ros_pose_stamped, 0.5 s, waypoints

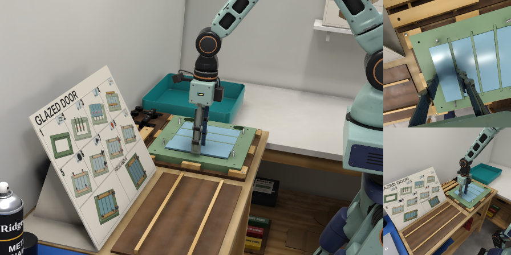R 477 32 894, 0 0 -100, 0 -100 0, 52. Base. Camera 198 1592 1534, 18 -92 -35, -97 -22 9
pose: {position: {x: 0.4770, y: 0.0316, z: 0.8936}, orientation: {x: 1.000, y: 0.000, z: -0.001, w: 0.000}}
gripper: {position: 0.0521}
base: {forward: 0.0000, left: 0.0000, turn_left: 0.000}

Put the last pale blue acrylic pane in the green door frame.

pose: {position: {x: 0.4769, y: 0.0316, z: 0.8906}, orientation: {x: 1.000, y: 0.000, z: 0.000, w: 0.000}}
gripper: {position: 0.0623}
